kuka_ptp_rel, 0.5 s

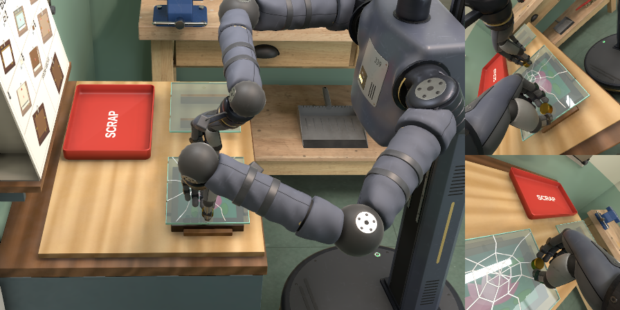R joints 97 -6 -98 80 -104 113 -39, 506 55 70, 0 0 -100, 51 -86 0, 21, tips 14 27 125, 21 63 126, 4 63 126, -12 63 122, -28 65 109. L joints 63 43 -45 82 102 -99 -68, 532 231 69, 0 -1 -100, 23 97 -1, 19, tips 15 -29 124, 21 -63 126, 4 -63 125, -12 -63 122, -28 -65 109. Torso joints 586. Base. Camera 755 1415 1092, -18 -79 -59, -98 20 3

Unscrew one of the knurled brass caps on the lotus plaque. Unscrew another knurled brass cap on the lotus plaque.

R: PTP_REL {A1 -0.34, A2 -0.70, A3 0.16, A4 -1.66, A5 0.94, A6 0.92, A7 2.36}
R: GRIP(0.5)
R: SET_thumb({thumb_x 4.4, thumb_y 35.0, thumb_z -16.5})
R: SET_index({index_x -1.0, index_y -20.5, index_z -9.0})
R: SET_middle({middle_x 0.3, middle_y -9.5, middle_z -4.1})
R: SET_ring({ring_x 0.0, ring_y -1.8, ring_z 0.0})
R: SET_little({little_x 0.4, little_y -1.8, little_z 0.0})
L: PTP_REL {A1 0.49, A2 -0.89, A3 -0.27, A4 -1.32, A5 0.33, A6 -1.73, A7 -2.76}
L: GRIP(0.4)
L: SET_thumb({thumb_x 2.1, thumb_y -24.3, thumb_z -9.1})
L: SET_index({index_x -1.0, index_y 14.3, index_z -6.0})
L: SET_middle({middle_x -0.2, middle_y 6.4, middle_z -3.6})
L: SET_ring({ring_x 0.0, ring_y 3.5, ring_z 0.0})
L: SET_little({little_x -0.1, little_y 3.4, little_z 0.0})
